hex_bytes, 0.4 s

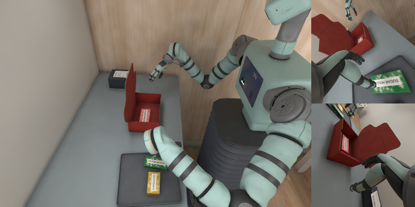R 12 595 904, -34 94 3, -63 -21 -75, 65, tips 13 0 104, 18 78 105, 3 78 105. L -3 639 454, 0 100 0, 28 0 -96, 64, tips 12 -1 105, 18 -78 106, 3 -78 105. Base. Camera 720, 1 66 75, 100 -2 0

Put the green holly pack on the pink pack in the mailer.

8008008008008008003218008008008008008008008008008739948857F17F0DD7327800800800800800800800800800800800800
